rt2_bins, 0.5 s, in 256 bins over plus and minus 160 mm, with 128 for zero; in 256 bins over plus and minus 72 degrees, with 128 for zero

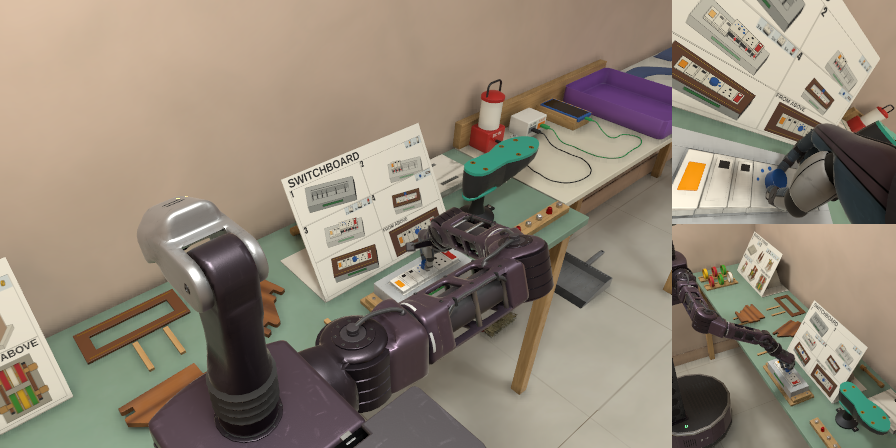R 355 -626 865, 1 -2 -100, 85 -53 2, 9, tips 13 24 104, 13 54 105, 6 38 52, -9 36 47, -18 35 43. Base. Camera -277 138 1713, 62 -50 -60, -64 -77 -2

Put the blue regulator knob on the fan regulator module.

0 128 128 127 128 128 128 207 127 116 130 126 139 130 128 128 128 128 128 128 128 128 128 128 128 128
